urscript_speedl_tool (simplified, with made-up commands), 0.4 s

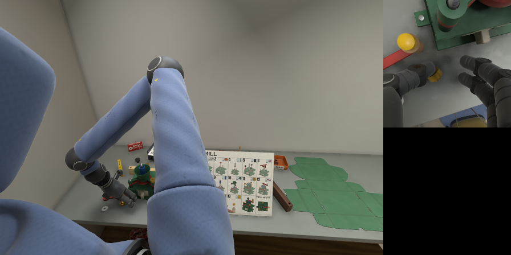R -329 763 579, 20 95 24, 92 -10 -37, 38, tips 0 -31 177, 15 29 178, -15 29 178. Base. Camera 798, 0 51 86, 100 1 0

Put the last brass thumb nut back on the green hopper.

speedl(in_tool([-0.011, 0.010, -0.002, 0.00, 0.00, 0.00]), a=5)
rq_move(192)
set_thumb([0.000, 0.000, 0.000])
set_index([0.000, 0.000, 0.000])
set_middle([0.000, 0.000, 0.000])
set_base([0.000, 0.000, 0.000])
